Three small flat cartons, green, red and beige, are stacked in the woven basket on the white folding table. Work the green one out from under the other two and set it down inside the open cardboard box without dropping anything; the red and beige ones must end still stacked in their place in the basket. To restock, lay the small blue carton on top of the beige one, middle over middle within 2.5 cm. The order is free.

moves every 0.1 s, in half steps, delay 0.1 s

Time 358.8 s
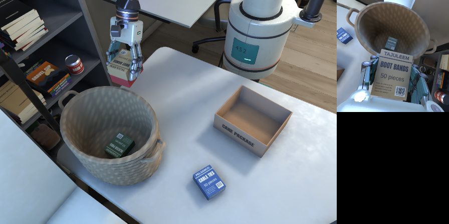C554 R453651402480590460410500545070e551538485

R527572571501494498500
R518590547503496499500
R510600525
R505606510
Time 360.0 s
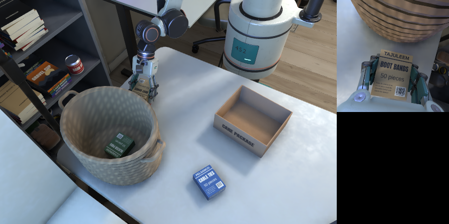C554 R457702414482590460409500541070e525557473

hold
R501514498
R501532498
R500532500
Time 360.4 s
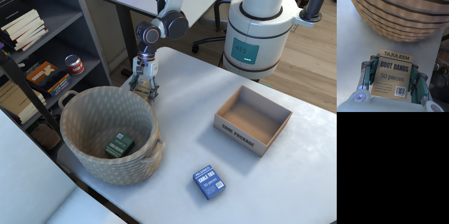C554 R457704413482590460409500541070e524558472

R502524501500498500524
R503510502
hold
hold
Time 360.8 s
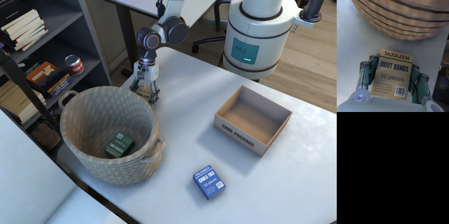C554 R457709413482590460409500541082e521563470

hold
hold
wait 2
R502474501
R502448501
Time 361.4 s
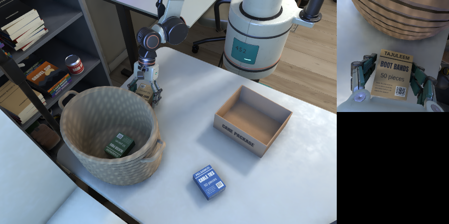C554 R457709413482590460409500541094e521563470

R502424501
R500406500
R502396501
R502394501
